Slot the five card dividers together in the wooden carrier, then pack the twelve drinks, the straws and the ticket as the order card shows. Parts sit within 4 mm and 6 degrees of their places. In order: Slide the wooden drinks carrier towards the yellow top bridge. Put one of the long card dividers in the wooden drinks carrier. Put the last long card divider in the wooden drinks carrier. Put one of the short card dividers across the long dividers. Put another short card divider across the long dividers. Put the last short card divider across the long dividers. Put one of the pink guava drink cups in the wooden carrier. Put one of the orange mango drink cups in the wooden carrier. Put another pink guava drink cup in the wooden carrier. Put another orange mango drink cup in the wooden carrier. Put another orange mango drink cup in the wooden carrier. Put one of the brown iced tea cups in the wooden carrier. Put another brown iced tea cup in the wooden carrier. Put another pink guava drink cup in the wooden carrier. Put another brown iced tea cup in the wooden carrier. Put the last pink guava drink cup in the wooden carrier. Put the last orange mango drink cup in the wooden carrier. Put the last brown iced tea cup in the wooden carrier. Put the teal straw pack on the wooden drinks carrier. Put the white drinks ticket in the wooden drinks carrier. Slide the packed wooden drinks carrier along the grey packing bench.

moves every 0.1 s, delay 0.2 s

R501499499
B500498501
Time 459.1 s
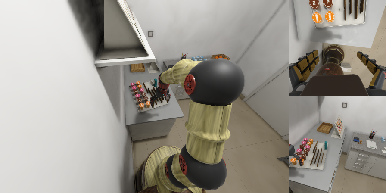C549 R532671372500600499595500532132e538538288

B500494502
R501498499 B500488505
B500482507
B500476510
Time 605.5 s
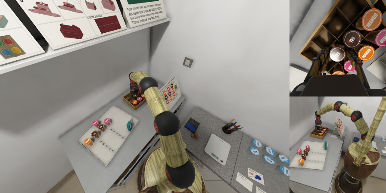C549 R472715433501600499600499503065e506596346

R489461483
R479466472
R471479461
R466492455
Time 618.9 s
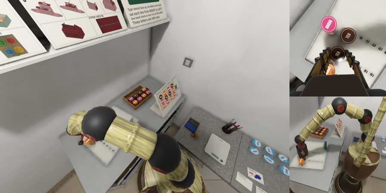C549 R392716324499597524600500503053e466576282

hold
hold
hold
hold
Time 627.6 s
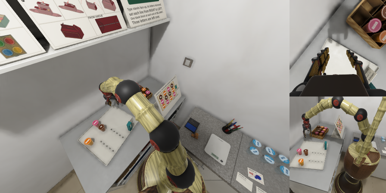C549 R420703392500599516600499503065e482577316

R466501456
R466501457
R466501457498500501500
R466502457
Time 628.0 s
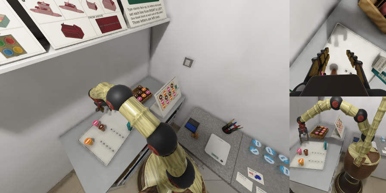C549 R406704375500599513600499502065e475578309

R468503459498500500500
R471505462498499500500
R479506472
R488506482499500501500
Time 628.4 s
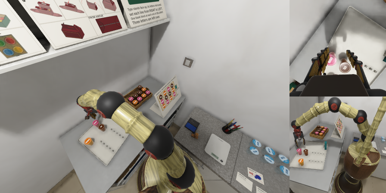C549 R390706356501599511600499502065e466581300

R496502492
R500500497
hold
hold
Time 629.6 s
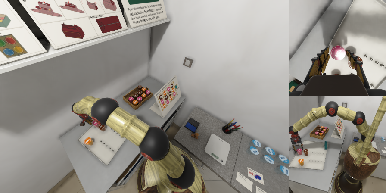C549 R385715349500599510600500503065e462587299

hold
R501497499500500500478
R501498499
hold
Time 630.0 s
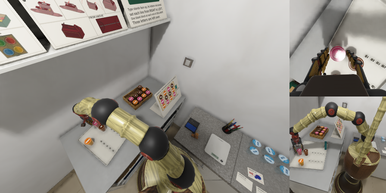C549 R385716349500599510600500503065e462587299

hold
hold
hold
hold
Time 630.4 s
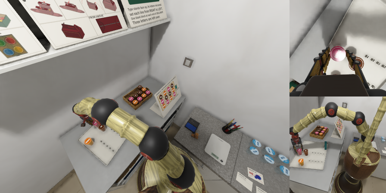C549 R385716349500599510600500503054e462587299

hold
hold
hold
hold
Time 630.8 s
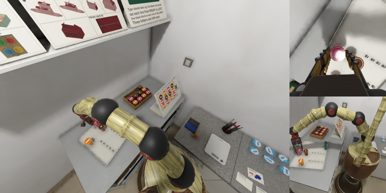C549 R385716349500599510600500503052e462587299

hold
hold
hold
R502497500
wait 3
R501489499
R502478499
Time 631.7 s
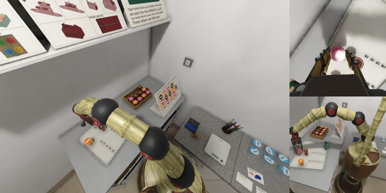C549 R385716349500600510600500503052e462587299

R504463502
R508453505
R513448514
R520451523
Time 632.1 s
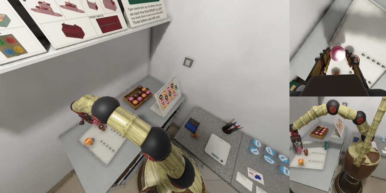C549 R386706350500599510600500503052e465583298

R527460532
R532470539
R536481542
R537488544
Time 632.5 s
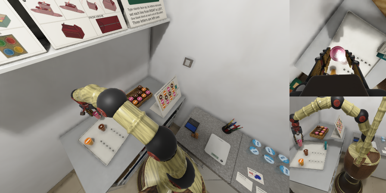C549 R395688363500600510600500503052e474572302

R538493544
R538497544
R538499544
R538499545
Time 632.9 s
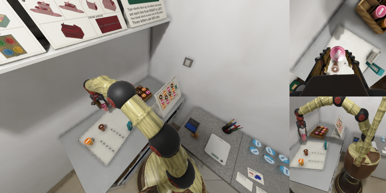C549 R410685381500600509600500503052e482571310

R538498545
R539499544
R539500544
R538499544
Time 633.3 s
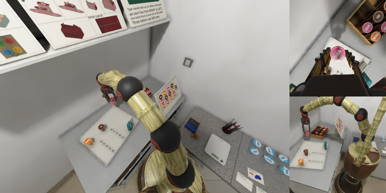C549 R423686397500600509600500503052e486572316

R538499544
R538498545
R538499544
R538499545
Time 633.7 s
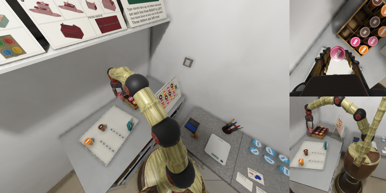C549 R438686416500600509600500503052e492576326

R538500544
R538500544
R538502544
R538504544
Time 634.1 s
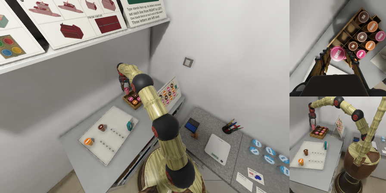C549 R453687434500600509600500503052e498583336

R536508541
R532511537
R522513525
R513513513
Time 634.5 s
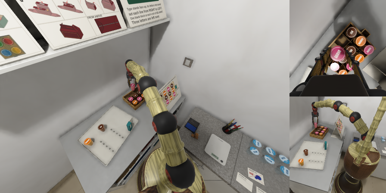C549 R467690452500600509600500503052e504596347

R505507503
hold
hold
hold
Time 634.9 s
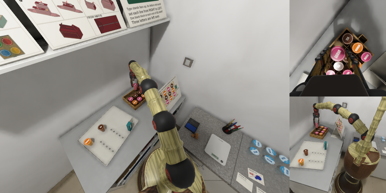C549 R471695458500600510600500503052e506605352

R502507499
R502514499
R502523498
R502526498500500501500
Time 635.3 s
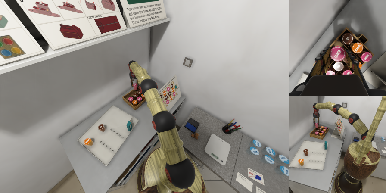C549 R471697458500600510600500503052e506605353

R502531497
R502530498
R502524498
R501515499500500500513
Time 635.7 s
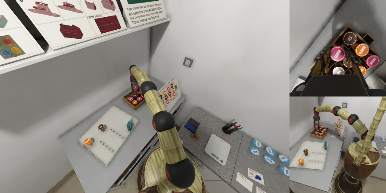C549 R471709458499600509600501503052e506611354

R501505499
hold
hold
hold
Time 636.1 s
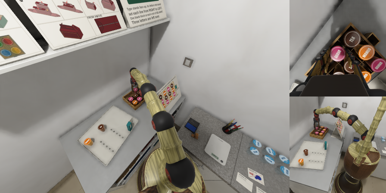C549 R471715458499600509600500503052e506615355

hold
hold
hold
hold
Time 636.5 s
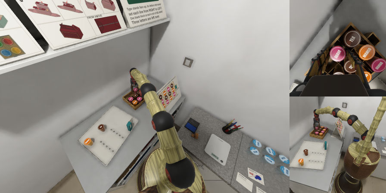C549 R471715458499600509600500503065e506615355

hold
R501490498
R500480496
R496465489
R491459480
R483464467
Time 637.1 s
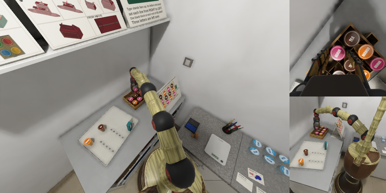C549 R471711457499600509600500503065e506609353

R476478456499500500500
R472491451498500500500
R470497450
R471501449498500500500
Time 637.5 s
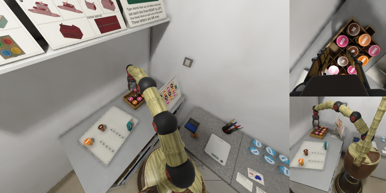C549 R464699446499600510600501503065e503595346

R471501449498500500500
R472500449498500500500
R471501449
R471501449498500500500
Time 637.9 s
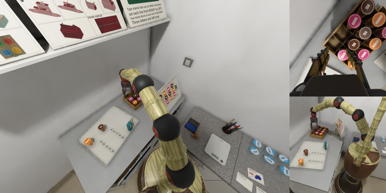C549 R452700425499600508600500503065e498584335

R471501449
R472500450
R472500450498500500500
R472501449
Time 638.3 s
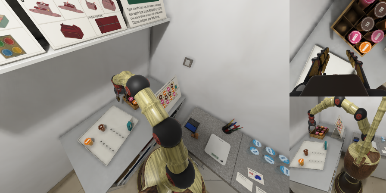C549 R440701405500600507600500502065e493577325

R471501449
R471501449498499501500
R471501449
R471500450498500501500
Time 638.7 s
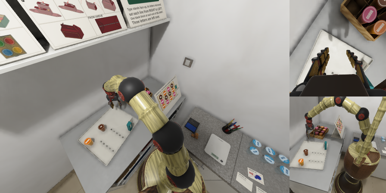C549 R428702384500600506600500502065e487573315

R471500450
R471501449498500500500
R471501449
R472501449
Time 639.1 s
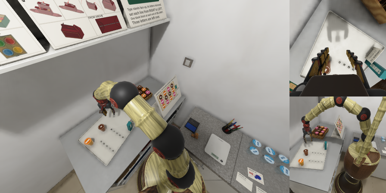C549 R414703361500600504600500503065e480570303

R472501450498500501500
R472501449
R471501450
R471501450498500500500
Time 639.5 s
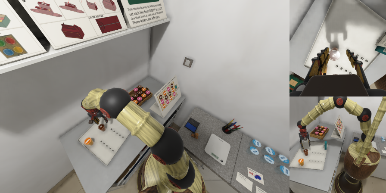C549 R404704343500600503600500503065e476570297

R471502450
R473503452
R475504456499500501500
R482506467
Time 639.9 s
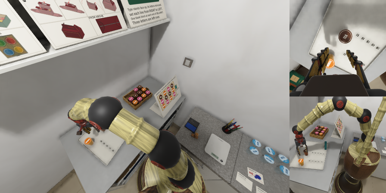C549 R392705323501600501600499503065e469572288

R489506478
R496503490
hold
hold
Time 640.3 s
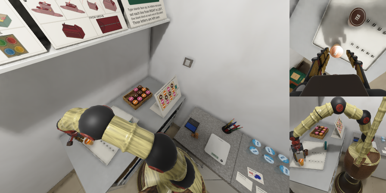C549 R383708309501600500600499503065e464575282

hold
hold
R500505500
R500512500
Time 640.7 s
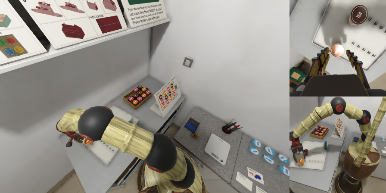C549 R383708308500600500600500503065e464575281

R501517500
R501515500
R502509500
hold
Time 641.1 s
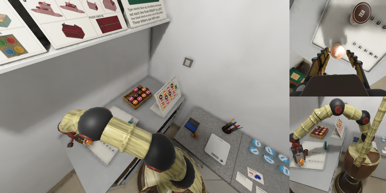C549 R383713309500600500600500503065e462578282

hold
R502497499500500500478
hold
hold
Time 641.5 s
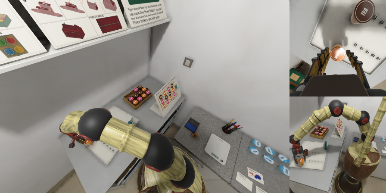C549 R383716309500600500600500503065e461579282

hold
hold
hold
hold
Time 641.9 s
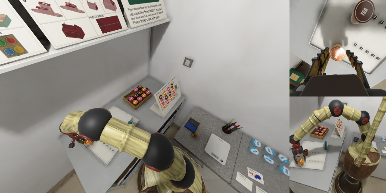C549 R383716309500600500600500503064e461579282

hold
hold
hold
hold
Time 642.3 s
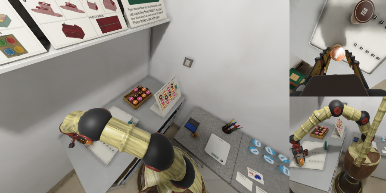C549 R383716309500600500600500503053e461579282

hold
R501490499
R502480500
R502465502
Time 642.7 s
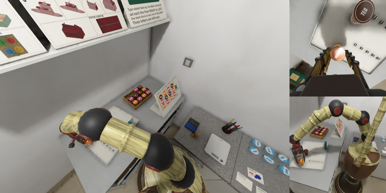C549 R383716309500600500600500503052e461579282

R506455505
R509448513
R514450522
R520458533
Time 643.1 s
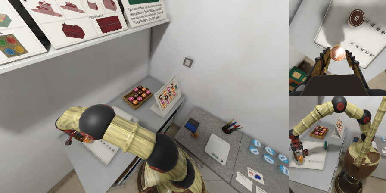C549 R384702310500600500600500503052e466573282

R524468540
R526478545
R528486547
R529492549
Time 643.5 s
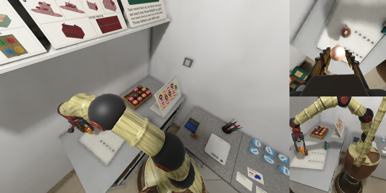C549 R391686324500600499600500503052e474564285

R530496549
R530498549
R530499549
R529499549
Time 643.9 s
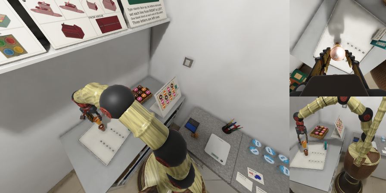C549 R403684344500600499600500503052e480563294

R529499548
R530499548
R530499548
R529499549
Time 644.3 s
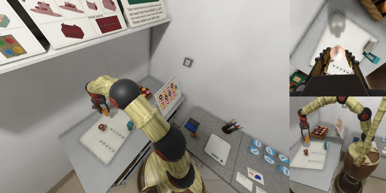C549 R414685365500600499600500503052e485564303

R529499549
R529499548
R530499548501500499500
R530499548
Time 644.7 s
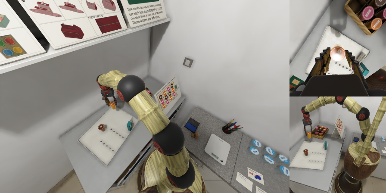C549 R427685387500600499600500503052e489569316

R529499549
R529499548
R529499548
R530499548
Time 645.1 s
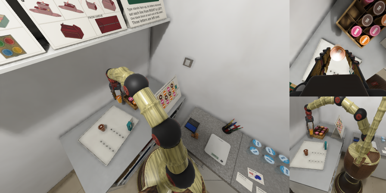C549 R438686408501600499600499503052e493576327

R529500548
R529502548
R529504547
R528507545
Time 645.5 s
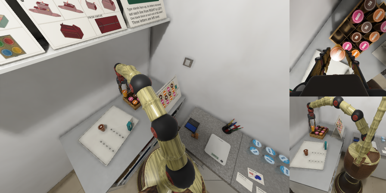C549 R449687428501600499600499503052e497587339

R525511539
R517514527
R510513514
R504507504
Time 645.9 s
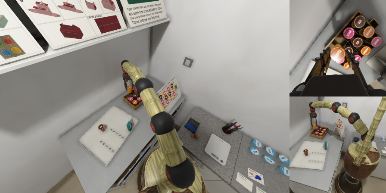C549 R459692444501600499600499503052e500602349

hold
hold
hold
R502506498
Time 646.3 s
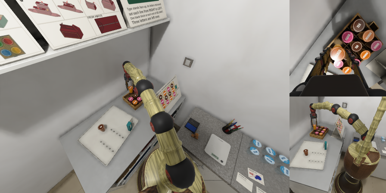C549 R459694446501600500600499503052e500604350

R502514498
R502523498
R502527498
R502531498
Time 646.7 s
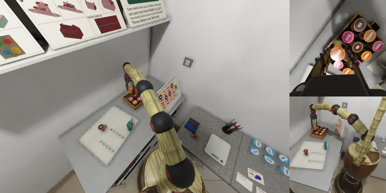C549 R459699446501600499600499503052e500605350

R502531498
R501524498
R502516498500500500513
hold
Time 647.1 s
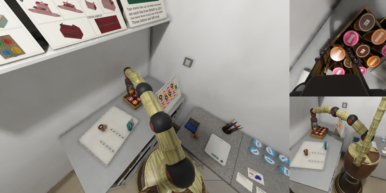C549 R460712445501600499600499503052e499611352

R502500498
hold
hold
R501498499
